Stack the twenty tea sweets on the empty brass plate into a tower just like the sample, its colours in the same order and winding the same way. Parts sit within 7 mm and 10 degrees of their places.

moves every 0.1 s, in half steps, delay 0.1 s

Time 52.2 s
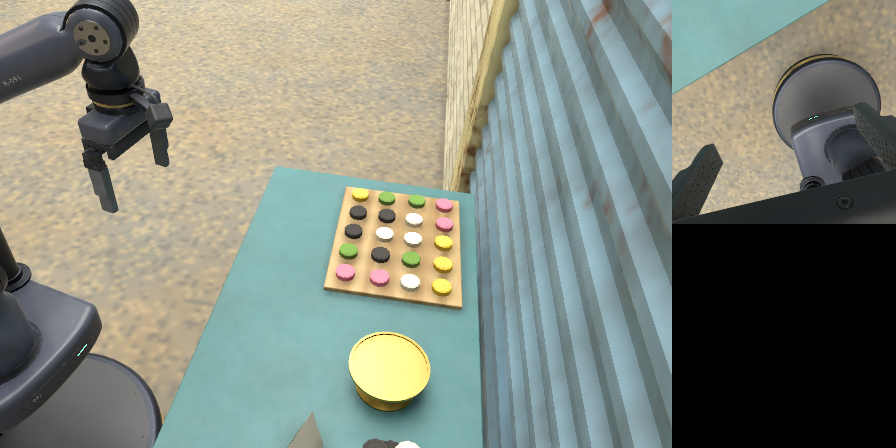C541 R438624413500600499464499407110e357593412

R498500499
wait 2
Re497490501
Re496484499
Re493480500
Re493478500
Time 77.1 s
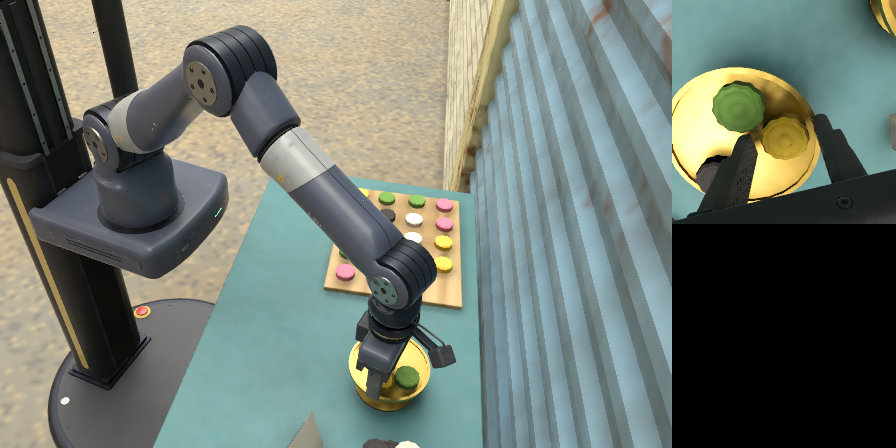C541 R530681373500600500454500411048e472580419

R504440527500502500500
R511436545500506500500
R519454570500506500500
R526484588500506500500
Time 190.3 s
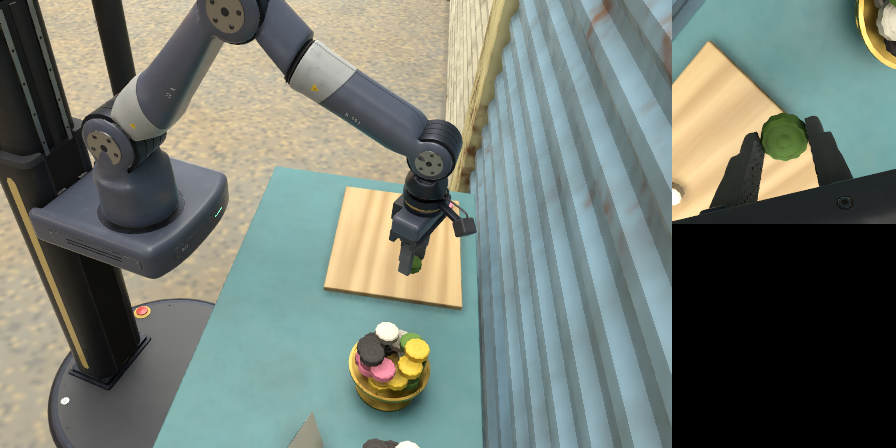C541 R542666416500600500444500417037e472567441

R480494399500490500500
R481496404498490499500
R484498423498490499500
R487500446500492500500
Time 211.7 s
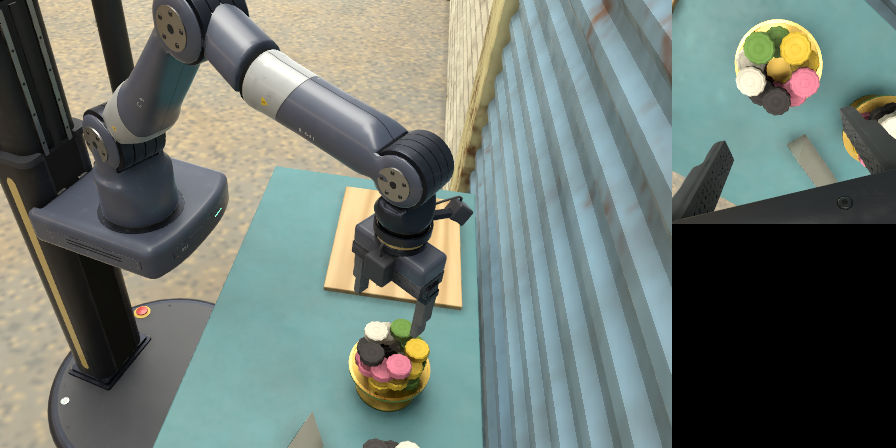C541 R528644376500600500570500429090e463566427

hold
hold
hold
hold
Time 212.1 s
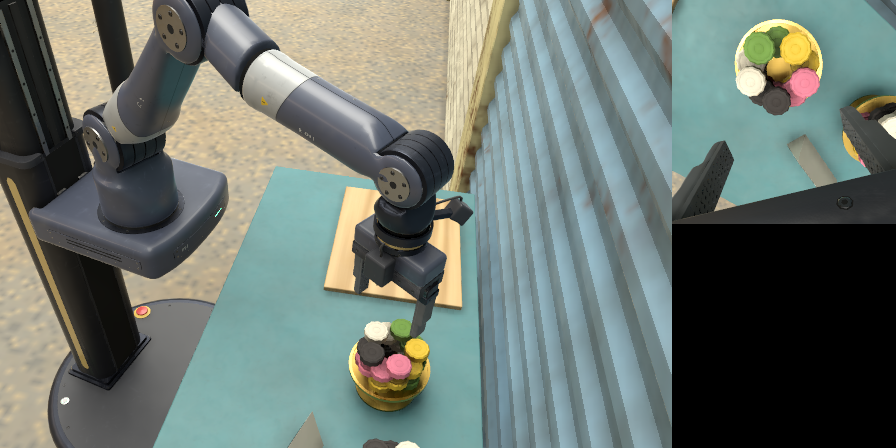C541 R528644376500600500570500429090e463566427

hold
hold
hold
hold
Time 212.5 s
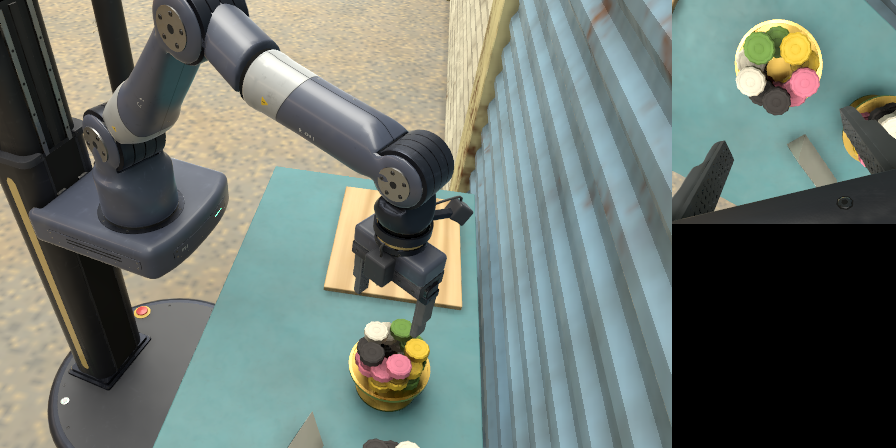C541 R528644376500600500570500429090e463566427

done
